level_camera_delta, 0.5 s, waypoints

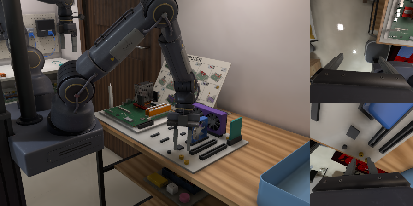R 96 501 918, -6 93 -37, 99 0 -16, 34. L -424 242 1452, 0 100 0, 67 0 -74, 110. Base. Camera 1315, 0 34 94, 100 0 0

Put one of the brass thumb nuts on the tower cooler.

R500530499500500500500 L500500500500500500500 B500500500
